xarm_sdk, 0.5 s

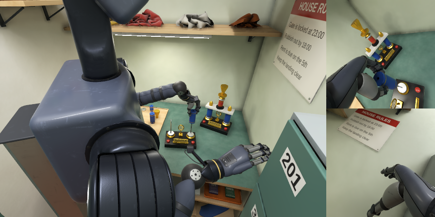R 469 -84 1138, 84 -2 -54, 54 -2 84, 96, tips 15 -12 123, 21 106 124, 4 106 125, -13 107 122, -28 104 102. L 482 378 1022, 1 1 -100, -94 -35 -1, 30, tips 15 -23 124, 24 -68 125, 6 -69 125, -10 -43 56, -22 -42 51. Base. Camera 78 -361 1602, 24 80 -55, 96 -29 -1
right.set_servo_cartesian([468.8, -83.5, 1138.3, 122.4, 0.0, 88.4])
right.set_gripper_position(850)
right.move_thumb(15.0, -12.1, 123.0)
right.move_index(21.1, 105.7, 124.2)
right.move_middle(3.9, 106.4, 125.3)
right.move_ring(-12.5, 106.7, 121.6)
right.move_little(-28.2, 104.4, 102.2)
left.set_servo_cartesian([482.4, 377.9, 1022.5, -179.4, 0.2, -69.3])
left.set_gripper_position(263)
left.move_thumb(15.0, -23.5, 124.2)
left.move_index(24.1, -67.9, 125.1)
left.move_middle(5.9, -68.5, 125.1)
left.move_ring(-10.0, -43.0, 55.9)
left.move_little(-21.8, -41.8, 50.7)
base.move(0.0, 0.0, 0.0)

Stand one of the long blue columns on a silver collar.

right.set_servo_cartesian([468.7, -83.3, 1138.3, 122.4, 0.0, 88.4])
right.move_thumb(14.9, -12.0, 123.1)
right.move_index(21.1, 105.6, 124.3)
right.move_middle(3.9, 106.3, 125.3)
right.move_ring(-12.6, 106.7, 121.6)
right.move_little(-28.2, 104.3, 102.2)
left.set_servo_cartesian([482.4, 378.0, 941.0, -179.4, 0.1, -69.3])
left.set_gripper_position(126)
left.move_thumb(16.1, -36.9, 121.2)
left.move_index(22.9, -60.8, 124.2)
left.move_middle(5.8, -61.5, 122.9)
left.move_ring(-10.1, -43.3, 55.7)
left.move_little(-21.4, -41.8, 50.7)
base.move(0.0, 0.1, 0.0)
